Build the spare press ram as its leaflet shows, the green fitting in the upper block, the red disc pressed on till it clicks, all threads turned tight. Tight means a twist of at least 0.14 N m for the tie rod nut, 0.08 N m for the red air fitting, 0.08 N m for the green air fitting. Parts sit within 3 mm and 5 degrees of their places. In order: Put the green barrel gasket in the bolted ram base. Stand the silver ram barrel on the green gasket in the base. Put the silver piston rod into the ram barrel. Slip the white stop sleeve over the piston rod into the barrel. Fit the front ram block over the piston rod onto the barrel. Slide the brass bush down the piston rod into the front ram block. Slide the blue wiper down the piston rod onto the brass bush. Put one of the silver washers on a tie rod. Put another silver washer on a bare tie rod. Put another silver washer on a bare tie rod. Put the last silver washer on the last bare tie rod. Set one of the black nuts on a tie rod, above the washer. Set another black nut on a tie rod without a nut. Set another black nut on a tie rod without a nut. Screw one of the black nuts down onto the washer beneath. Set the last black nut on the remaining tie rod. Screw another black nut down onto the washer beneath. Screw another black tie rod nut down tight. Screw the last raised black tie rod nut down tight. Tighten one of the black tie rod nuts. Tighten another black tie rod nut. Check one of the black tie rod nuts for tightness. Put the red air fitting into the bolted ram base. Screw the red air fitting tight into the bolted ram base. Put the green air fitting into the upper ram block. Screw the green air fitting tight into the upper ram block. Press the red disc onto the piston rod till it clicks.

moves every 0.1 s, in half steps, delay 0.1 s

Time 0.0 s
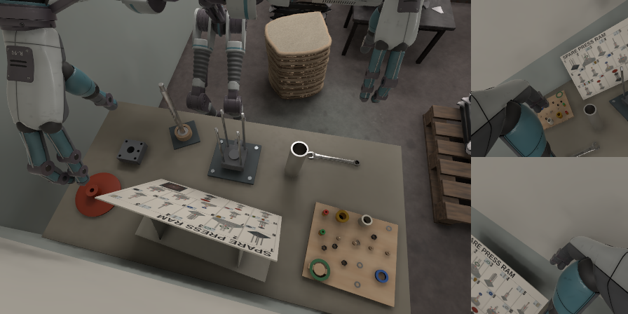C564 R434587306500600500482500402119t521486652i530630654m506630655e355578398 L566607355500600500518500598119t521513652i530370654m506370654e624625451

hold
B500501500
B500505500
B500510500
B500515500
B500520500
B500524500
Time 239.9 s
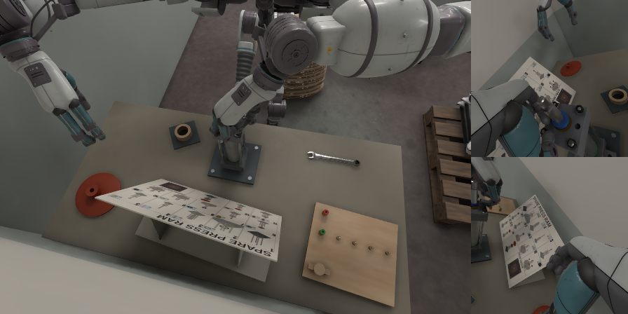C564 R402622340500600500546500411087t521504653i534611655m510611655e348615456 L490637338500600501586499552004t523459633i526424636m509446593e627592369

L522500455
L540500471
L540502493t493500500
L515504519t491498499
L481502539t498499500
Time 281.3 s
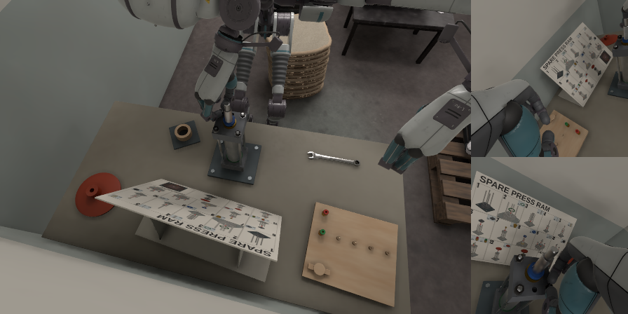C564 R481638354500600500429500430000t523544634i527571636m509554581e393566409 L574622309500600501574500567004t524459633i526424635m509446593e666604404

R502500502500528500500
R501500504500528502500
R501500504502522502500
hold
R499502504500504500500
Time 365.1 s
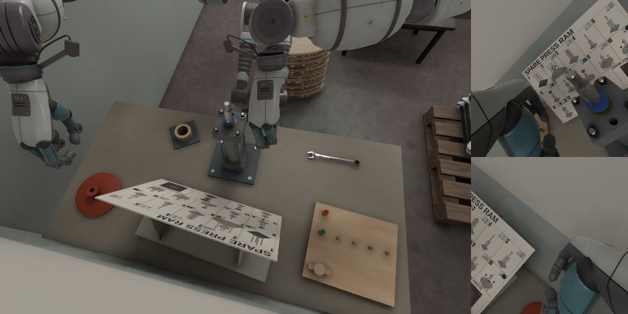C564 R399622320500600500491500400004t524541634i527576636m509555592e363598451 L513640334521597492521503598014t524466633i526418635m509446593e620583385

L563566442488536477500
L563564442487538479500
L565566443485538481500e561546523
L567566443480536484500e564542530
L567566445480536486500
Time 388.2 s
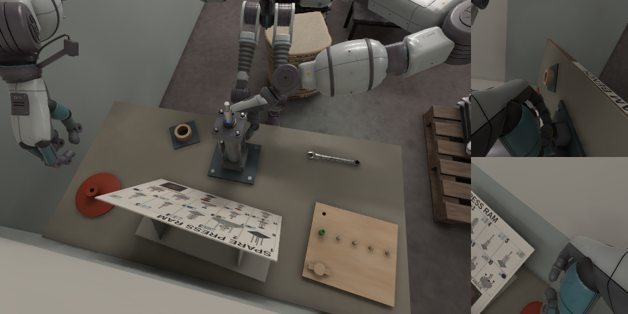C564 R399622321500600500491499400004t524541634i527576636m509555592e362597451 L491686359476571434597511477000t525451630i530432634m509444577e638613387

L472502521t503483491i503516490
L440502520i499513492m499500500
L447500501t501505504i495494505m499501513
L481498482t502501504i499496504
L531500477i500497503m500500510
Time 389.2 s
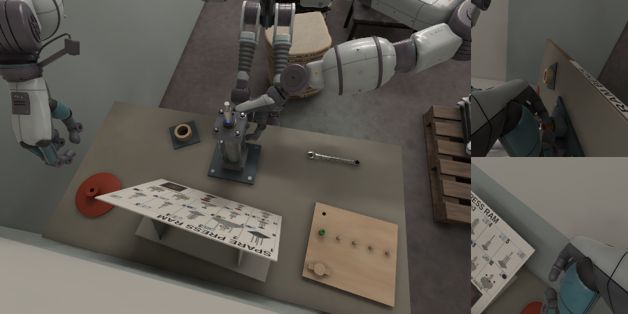C564 R399622320499600500491500400004t524541634i527576636m509555592e362597451 L494686360475571434597512477004t524460634i527425636m508446593e641614390

L478488508500488500500
L481490507500486500500i499500500
L486494499500486500500t500499500i499501500
L491494492500486500500i500501500
L493498484500486500500
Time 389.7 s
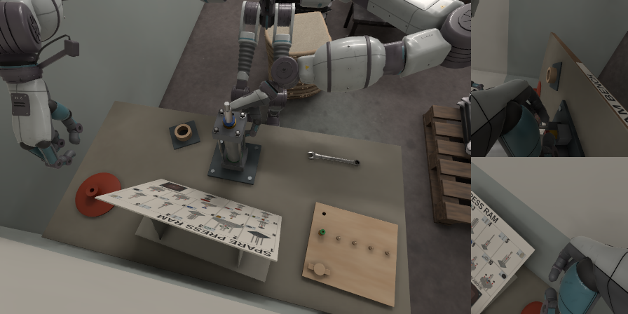C564 R399622320500600500491500400004t524541634i527576636m509555592e362597451 L490684361483571432598512487011t524464633i526420635m508446593e636616386

L493500481500488500500e478502488
L494502479e483496491
L495502481
L498506489
L501506496
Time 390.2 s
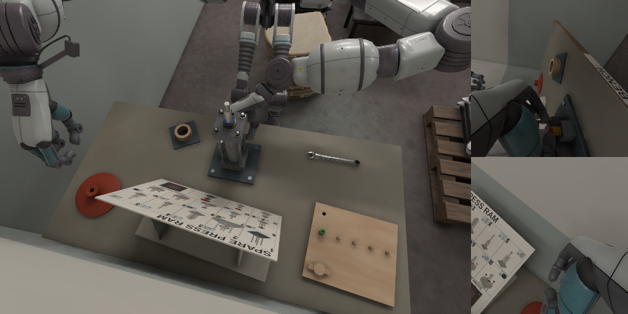C564 R399622320500600500491500400004t524541634i527576636m509555592e362597451 L489684357488571431599511495010t524463633i526420635m508446593e632616383

hold
L500502500
hold
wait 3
L502500500
hold
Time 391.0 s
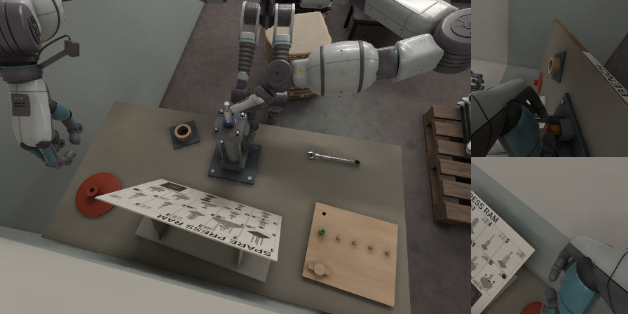C564 R399622320500600500491500400004t524541634i527576636m509555592e362597451 L489685356488571431599511495010t524463633i526420635m508446593e632617383

L502500500
hold
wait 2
Lt500498500i500503500
Lt500497500i500505500
Lt500497500
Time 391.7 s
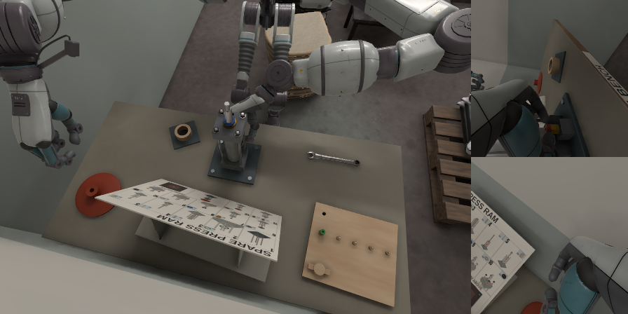C564 R399622320500600500491500400004t524541634i527576636m509555592e362597451 L489685356488571431599511495008t524462633i526422635m508446593e632617383

Lt500497500i501505500
Lt500502500i501505500
Li500505500
Lt500501500i499500500
L502500500t501493498i501505497m500500498
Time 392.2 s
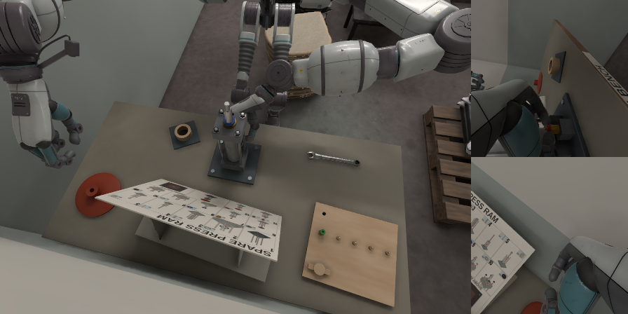C564 R399622320500600500491500400004t524541634i527576636m509555592e362597451 L489685356488571431599512495005t524462633i527428636m508446593e632617383

Lt501487495i502510494m500501496
Lt501488495
Lt501491497i502509496m500500496
Lm500500496
Lm500500496
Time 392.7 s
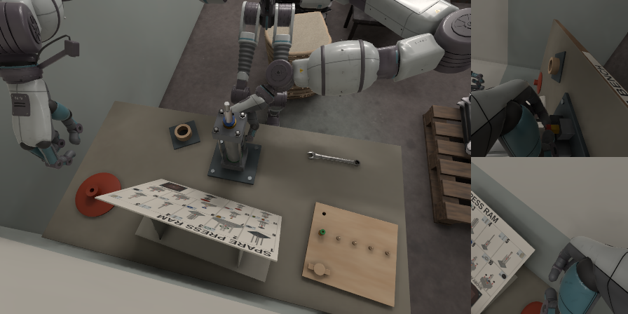C564 R399622320500600500491500400004t524541634i527576636m509555592e362597451 L489685356488571431599511495001t524459633i527429635m508446588e632617383

L500500500t501491496m500500496
hold
Lm500500496
hold
Lm500499497
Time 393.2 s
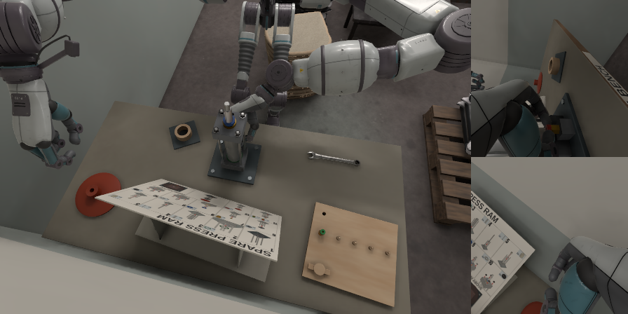C564 R399622320500600500491500400004t524541634i527576636m509555592e362597451 L489685356488571431599512495001t524459633i528429635m508446582e632617383

hold
hold
Lm500499498
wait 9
L500500500500512500500
L500500500500524500500
L502500500500528500500t502489495
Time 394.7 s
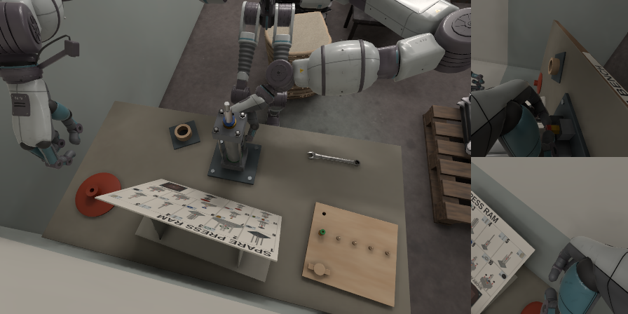C564 R399622320500600500491500400004t524541634i527576636m509555592e362597451 L489685356486571431599511492002t524459633i528430635m508444578e633617384

L502502500500528500500t502487494i501510495
L500502500500530500500t502489495i501509496
L500500500500530498500t503487494i502511495
L500500500500530498500t503485492i502512494
L500502500500528500500t503483491i503514492
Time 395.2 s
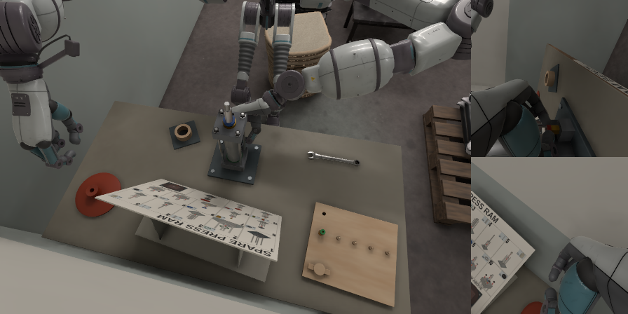C564 R399622320499600500491500400004t524541634i527576636m509555592e362597451 L489685357469571437594511467001t524459633i527430635m508444578e636608387

Lt502485492i502512494
L500502500502506500500t503483491i502514493
L500502500t503481489i502515492
Lt504479488i503517490
Lt503485492i502512494
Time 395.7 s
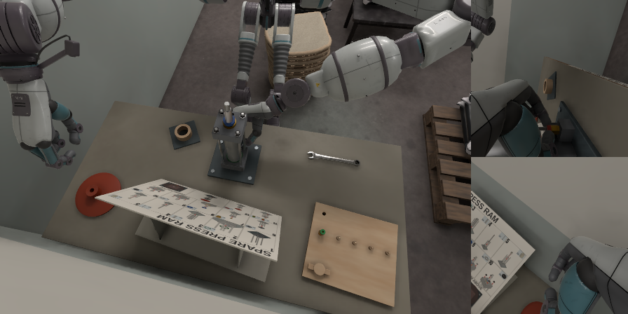C564 R399622320499600500491500400004t524541634i527576636m509555592e362597451 L488685357460571442588512454001t523459634i527430635m508444578e635600388

Lt501495498i501504498
Lt499500500i499500500
Lt500501500i500499500
Lt500501500
Lt501501500i500499500
Lt500503500i499497500
Lt501506500i499491500m500501504
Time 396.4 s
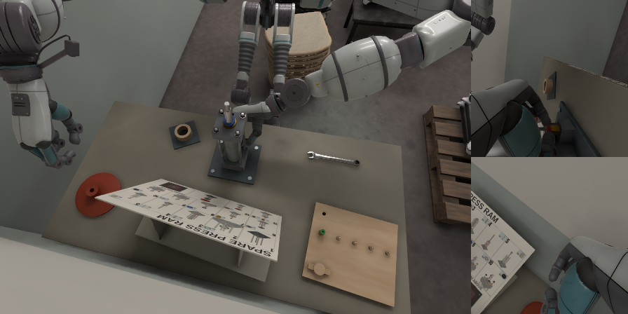C564 R399622320500600500491500400004t524541634i527576636m509555592e362597451 L488685357461571442588512455004t523461634i527429635m508444578e634599388

Lt501505499i499491500m500502508
Lt500501499i499495500m500501511
Lt500498500m500500509
Li500501500m500499506
Lt500498500
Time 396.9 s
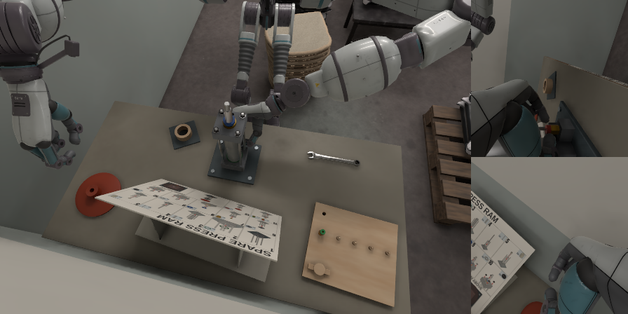C564 R399622320500600500491500400004t524541634i527576636m509555592e362597451 L488685357461571442588512455011t524465633i526420635m508446589e634599388

Lm500500502
hold
hold
L502500511500486500500
Re500500500 L503500519500474500500e520566500
L506500523500468500500e518570499
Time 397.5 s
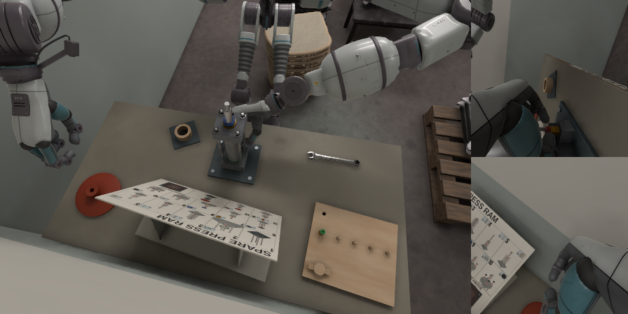C564 R399622320500600500491500400004t524541634i527576636m509555592e362597451 L488685358465571440591512460009t524463633i526420635m508446593e635602388

L502496523498470500500i500501500e509560496
L494500519498480500500t500496500i500504500
L485498514
L482508509500498500500t500496500i500504500
L484508501t500497500i500505500
